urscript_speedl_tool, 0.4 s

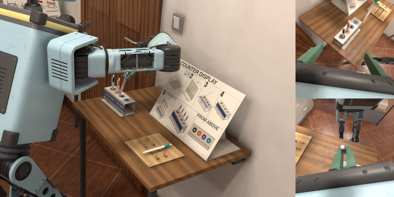R -43 645 1517, -61 63 -49, -77 -33 54, 9. L -230 639 1718, 63 71 -32, -46 1 -89, 110. Base. Camera 849, 3 44 90, 100 -8 0

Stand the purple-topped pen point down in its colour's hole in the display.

speedl(in_tool([-0.079, 0.099, -0.045, -0.12, 0.01, 1.03]), a=5) # right
rq_move(254) # right
speedl(in_tool([0.000, 0.000, 0.000, 0.00, 0.00, 0.00]), a=5) # left
rq_move(0) # left
set_base([0.000, 0.000, 0.000])
